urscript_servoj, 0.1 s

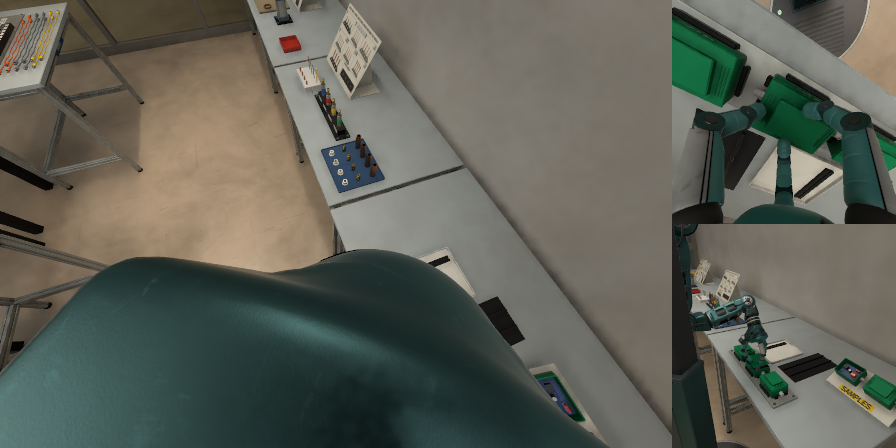R joints 43 -14 118 -44 -101 -97, 183 -208 82, -2 -5 -100, 72 69 -5, 51, tips 0 -34 153, 30 17 152, -30 17 153. Torso joints 836. Base. Camera 85 26 859, 39 19 -90, 43 -90 0
servoj([0.7521, -0.2368, 2.0511, -0.7627, -1.7680, -1.6863])
rq_move(166)
set_thumb([0.000, -0.034, 0.153])
set_index([0.030, 0.017, 0.152])
set_middle([-0.030, 0.017, 0.153])
set_torso([0.836])
set_base([0.000, 0.000, 0.0000])

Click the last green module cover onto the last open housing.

servoj([0.7523, -0.2368, 2.0519, -0.7624, -1.7681, -1.6870])
rq_move(192)
set_index([0.020, 0.011, 0.149])
set_middle([-0.019, 0.011, 0.149])
set_base([0.000, 0.000, -0.0001])
